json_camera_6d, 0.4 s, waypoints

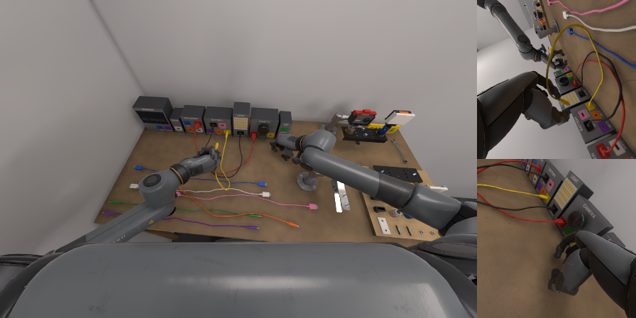R 186 -24 723, -6 50 86, -56 -74 39, 11, tips 17 27 107, 26 66 109, 6 44 75, -13 40 66. L -109 -29 583, 3 -64 77, -100 -1 3, 14, tips 25 -24 124, 26 -74 125, 6 -35 76, -12 -33 68. Base. Head 0 58. Camera 1441, 0 -53 -85
{"right": {"position": [0.186, -0.024, 0.723], "rotation": [-0.829, 0.458, -0.321, -0.556, -0.736, 0.387], "gripper": 0.011, "thumb": [0.017, 0.027, 0.107], "index": [0.026, 0.066, 0.109], "middle": [0.006, 0.044, 0.075], "ring": [-0.013, 0.040, 0.066]}, "left": {"position": [-0.109, -0.029, 0.583], "rotation": [0.008, 0.767, 0.641, -1.000, -0.011, 0.026], "gripper": 0.014, "thumb": [0.025, -0.024, 0.124], "index": [0.026, -0.074, 0.125], "middle": [0.006, -0.035, 0.076], "ring": [-0.012, -0.033, 0.068]}, "base": [0.000, 0.000, 0.000], "head": [-0.001, 1.014]}

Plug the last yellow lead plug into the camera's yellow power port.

{"right": {"position": [0.168, -0.053, 0.678], "rotation": [-0.784, 0.473, -0.403, -0.617, -0.671, 0.412], "gripper": 0.012, "thumb": [0.017, 0.026, 0.107], "index": [0.026, 0.067, 0.109], "middle": [0.006, 0.044, 0.076], "ring": [-0.013, 0.040, 0.066]}, "left": {"position": [-0.109, -0.029, 0.583], "rotation": [0.008, 0.767, 0.642, -1.000, -0.011, 0.026], "gripper": 0.014, "thumb": [0.025, -0.024, 0.124], "index": [0.026, -0.074, 0.125], "middle": [0.006, -0.035, 0.076], "ring": [-0.013, -0.033, 0.067]}, "base": [0.000, 0.000, 0.000], "head": [-0.001, 1.014]}
